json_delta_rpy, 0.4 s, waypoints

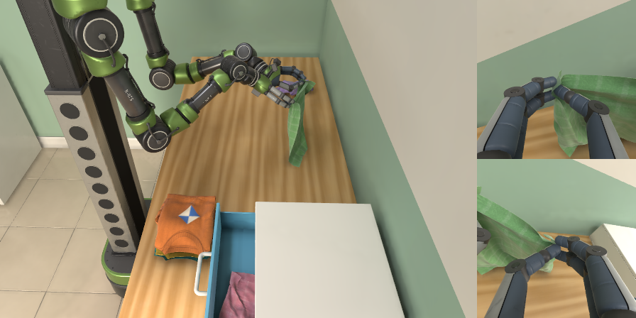R 606 13 1035, 83 -29 -47, -10 -92 38, 0, tips 0 -2 141, 12 6 145, -12 2 143. L 661 144 1045, 98 -3 -20, -11 -91 -41, 0, tips 0 5 141, 12 -8 145, -12 -6 144. Base. Camera 472 -1086 1765, -3 74 -67, 100 3 -1

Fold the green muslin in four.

{"right": {"position": {"x": 9.6, "y": -5.7, "z": 34.8}, "rotation": {"roll": -0.5, "pitch": -1.5, "yaw": 1.0}, "thumb": {"thumb_x": 0.0, "thumb_y": 11.6, "thumb_z": -6.5}, "index": {"index_x": 0.0, "index_y": -13.8, "index_z": -6.5}, "middle": {"middle_x": 0.0, "middle_y": -8.1, "middle_z": -4.2}}, "left": {"position": {"x": 5.5, "y": -4.8, "z": 31.5}, "rotation": {"roll": 0.0, "pitch": -0.4, "yaw": 0.5}, "thumb": {"thumb_x": 0.0, "thumb_y": -12.8, "thumb_z": -7.3}, "index": {"index_x": 0.0, "index_y": 15.0, "index_z": -7.3}, "middle": {"middle_x": 0.0, "middle_y": 11.6, "middle_z": -6.0}}, "base": {"forward": -0.2, "left": 0.0, "turn_left": 0.0}}
